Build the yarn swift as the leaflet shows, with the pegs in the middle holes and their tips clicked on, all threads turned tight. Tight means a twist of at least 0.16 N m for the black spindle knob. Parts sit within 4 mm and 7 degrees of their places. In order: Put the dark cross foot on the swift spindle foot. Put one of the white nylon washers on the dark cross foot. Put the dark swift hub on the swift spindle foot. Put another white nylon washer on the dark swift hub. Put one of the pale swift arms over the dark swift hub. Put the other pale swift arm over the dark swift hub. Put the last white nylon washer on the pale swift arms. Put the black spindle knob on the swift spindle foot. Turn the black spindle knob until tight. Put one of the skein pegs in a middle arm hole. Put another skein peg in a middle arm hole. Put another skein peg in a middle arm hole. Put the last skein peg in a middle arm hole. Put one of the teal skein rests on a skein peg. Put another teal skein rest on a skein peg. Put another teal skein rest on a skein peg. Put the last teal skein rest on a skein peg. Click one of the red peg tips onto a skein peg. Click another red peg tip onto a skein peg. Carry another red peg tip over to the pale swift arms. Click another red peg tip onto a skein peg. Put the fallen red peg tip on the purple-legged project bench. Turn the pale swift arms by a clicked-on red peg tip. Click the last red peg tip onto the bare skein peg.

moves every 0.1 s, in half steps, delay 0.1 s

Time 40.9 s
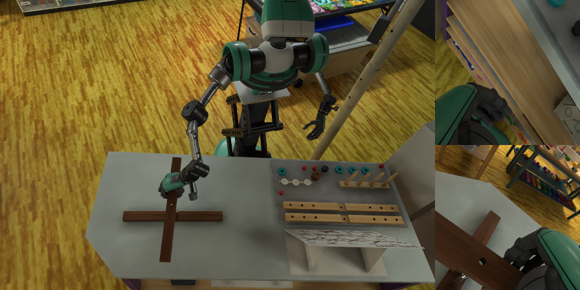C554 R479781381500600497400500495034t516522624i521570626m504570625r488569621l473568609e497747470 L659810499417541462445429545056t515489624i521418625m504417625r488418621l472415609e664754610

R500536503
R500518500497500500500
R503506500498500501500
hold
R501496502
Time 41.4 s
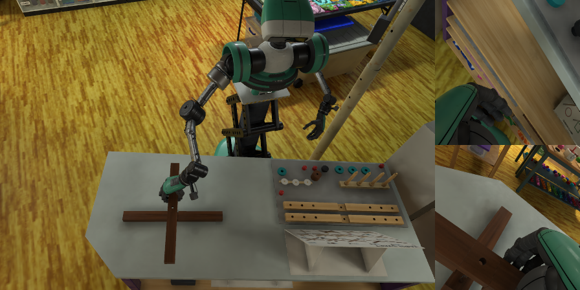C554 R480788381500600493400500492034t516522624i521570626m504570625r488569621l473568609e496749472 L659810499417541462445429545056t515489624i521418625m504417625r488418621l472415609e664754610

hold
hold
R500496500
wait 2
R500496500
R500498500
R502502499500502500500
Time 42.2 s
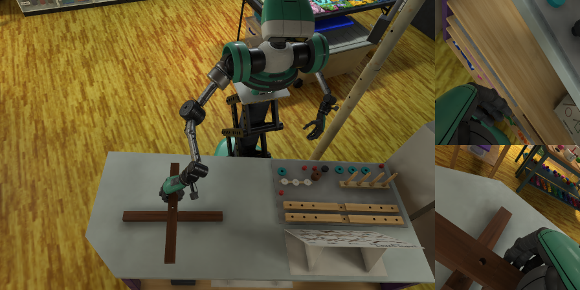C554 R479787381500600493400500492034t516522624i521570626m504570625r488569621l473568609e496749472 L659810499417541462445429545056t515489624i521418625m504417625r488418621l472415609e664754610

R502504499
R500506500
R498506501
R498506501
R500506500t500547478l499497499e496496501
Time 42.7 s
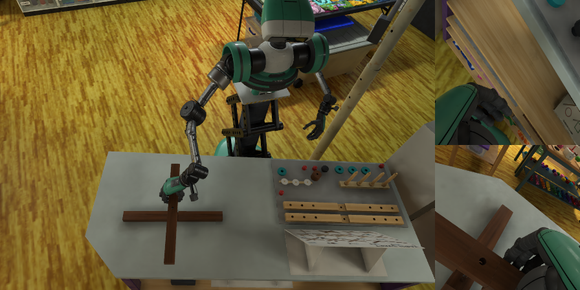C554 R479789381500600493400500493034t516522624i521570626m504570625r488569621l473568609e497750472 L659810499417541462445429545056t515489624i521418625m504417625r488418621l472415609e664754610

hold
R500500500
hold
R501498502
hold
R500504500
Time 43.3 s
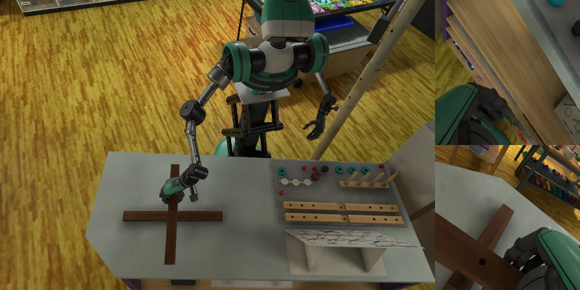C554 R480791381500600493400500493034t515522624i521570626m504570625r488570621l472568609e497749472 L659810499417541462445429545056t515489624i521418625m504417625r488418621l472415609e664754610

R500518500
R501534502
R501544502
R500540500
R500532500
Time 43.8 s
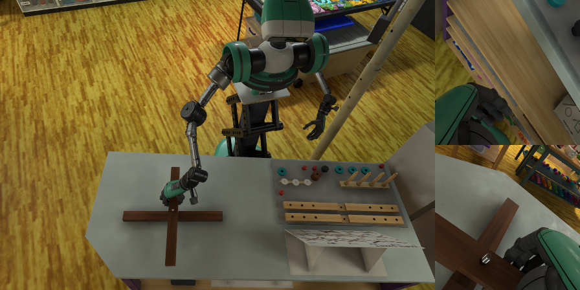C554 R479799381500600493400500493034t515522624i521570626m504570625r488570621l472569609e498752472 L659810499417541462445429545056t515489624i521418625m504417625r488418621l472415609e664754610

R500516500
R500506500
hold
hold
hold
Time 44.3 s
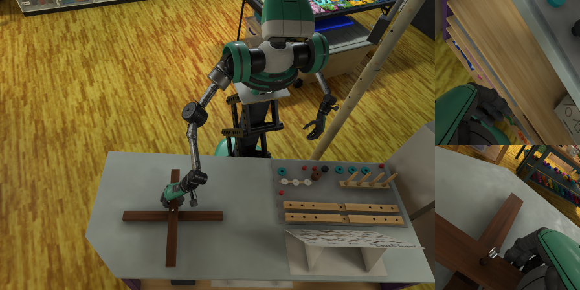C554 R479802381500600493400500493034t515522624i521570626m504570625r488570622l472569609e499752472 L659810499417541462445429545056t515489624i521418625m504417625r488418621l472415609e664754610

R501496502l501497500
hold
R501498502500502500500
R501504502
R501508502
R501510502
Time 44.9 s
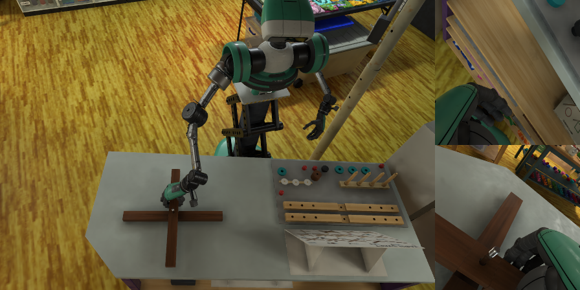C554 R480802381500600493400500494034t515522624i521570626m504570625r488570622l473569609e499753472 L659810499417541462445429545056t515489624i521418625m504417625r488418621l472415609e664754610

R501508502
R500508500
R500510500
R500510500
R503508500
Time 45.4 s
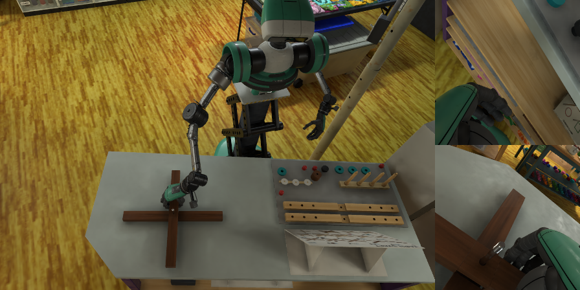C554 R480805381500600493400500494034t515522624i521570626m504570625r488570622l473569609e500753472 L659810499417541462445429545056t515489624i521418625m504417625r488418621l472415609e664754610

R501508502
R500510500
R500498500
hold
R500498500
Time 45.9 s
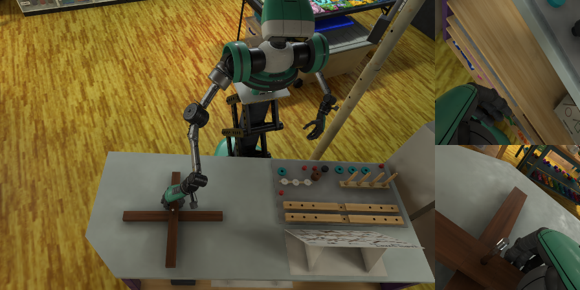C554 R480807381501600493400500494034t515522624i521570626m504570625r488570622l472569609e501754472 L659810500417541462445429545056t515489624i521418625m504417625r488418621l472415609e664754610

hold
hold
hold
hold
R499498498500498500500
R497500497500494500500
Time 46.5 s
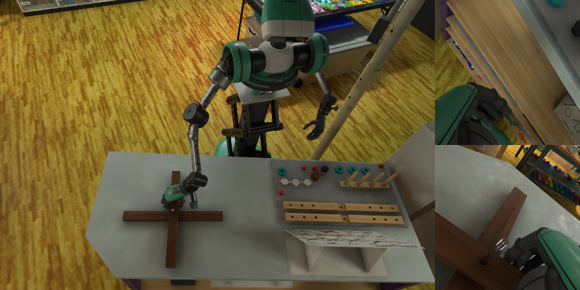C554 R480807381501600493400500494034t515522624i521570626m504570625r488570622l473569609e500754472 L659810500417541462445429545056t515489624i521418625m504417625r488418621l472415609e664754610

R499500498500494500500
hold
R504500502
R505502503498504501500
R504502505498508501500
